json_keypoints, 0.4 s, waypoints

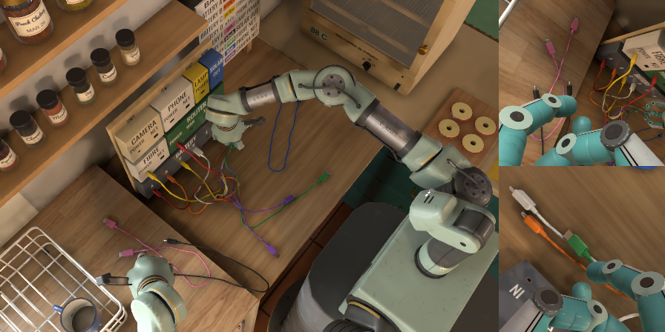R 621 -104 88, 7 -22 -97, -27 94 -23, 20, tips 0 27 100, 12 7 146, -12 6 147. L 486 339 298, 58 -27 -77, 70 -32 64, 20, tips 0 -27 100, 12 -7 146, -11 -7 146. Base. Camera 148 435 1333, 27 -36 -89, -77 -64 2
{"right": {"points": [612.8, -77.5, 204.4, 626.0, -122.8, 92.2, 615.4, -85.4, 83.0], "thumb": [0.0, 27.4, 99.5], "index": [11.5, 6.7, 146.2], "middle": [-11.6, 6.3, 146.5]}, "left": {"points": [415.8, 370.9, 389.7, 499.9, 332.5, 310.6, 471.9, 345.2, 284.8], "thumb": [0.0, -27.5, 99.7], "index": [11.6, -6.9, 146.5], "middle": [-11.4, -6.6, 146.3]}, "base": [0.0, 0.0, 0.000]}

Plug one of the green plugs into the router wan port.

{"right": {"points": [613.9, -78.5, 201.9, 626.7, -123.4, 89.5, 616.2, -85.2, 80.4], "thumb": [0.0, 28.4, 101.8], "index": [11.6, 6.9, 146.2], "middle": [-11.3, 6.2, 146.3]}, "left": {"points": [415.6, 370.5, 389.9, 499.9, 332.1, 311.0, 471.6, 344.9, 285.0], "thumb": [0.0, -28.4, 100.6], "index": [12.5, -7.6, 145.9], "middle": [-11.0, -6.6, 146.4]}}
